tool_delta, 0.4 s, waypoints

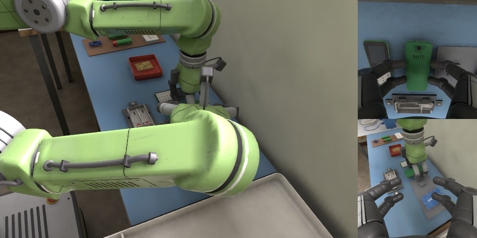R 52 373 386, 3 57 82, 100 0 -3, 59, tips 19 -38 139, 18 38 139, -18 37 139, -18 -38 139. L 49 501 536, 0 100 0, 40 0 -92, 41, tips 18 30 131, 18 -27 130, -18 -28 130, -18 29 131. Base. Camera 513, 4 71 71, 100 -5 0

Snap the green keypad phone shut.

R500500500500500500501t500500500i500500500m500500500r500500500 L499457489500500501485t500499500i500505498m500506498r500493498 B500500500
